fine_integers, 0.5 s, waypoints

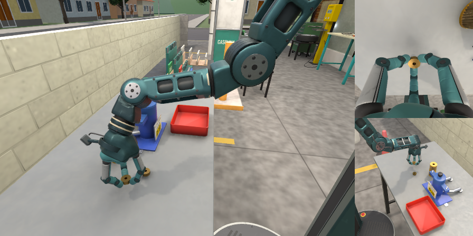R 382 328 52, 0 -1 -100, 1 -100 1, 21, tips 0 -19 152, 16 9 152, -17 10 152. Base. Camera 25 518 461, 57 -65 -49, -75 -66 1
38203,32807,5227,31355,131,-39,2133,0,-1860,15174,1644,949,15212,-1673,966,15195,0,0,0

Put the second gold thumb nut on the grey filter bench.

37170,34143,1472,31445,-1396,24,680,0,-1559,15074,1243,749,15012,-1273,666,14995,-5,0,2
